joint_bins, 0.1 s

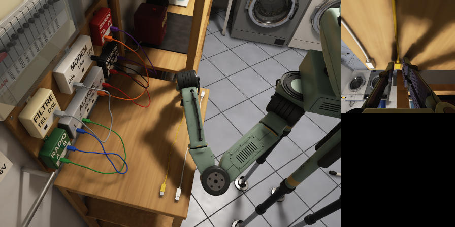R joints -59 63 74 131 -91 -87 22, 591 -154 27, 1 -57 -82, 100 1 0, 21. Torso joints 599. Base. Camera 540 638 873, 9 -60 -79, -97 -22 6

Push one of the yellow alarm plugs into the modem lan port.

128 127 128 128 128 128 129 0 128 128 128 128
